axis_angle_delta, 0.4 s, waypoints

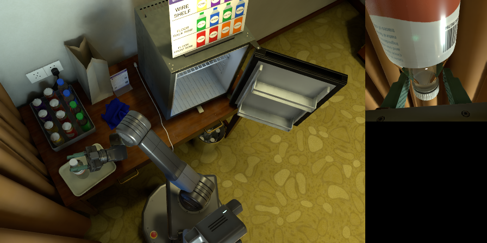R 206 555 974, -28 89 35, -95 -30 0, 48. Base. Camera -166 204 2343, 38 -10 -92, -6 -99 9

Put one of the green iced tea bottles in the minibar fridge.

position: 0.0 -0.2 0.0; rotation: 0.88 -0.31 0.36 0.1
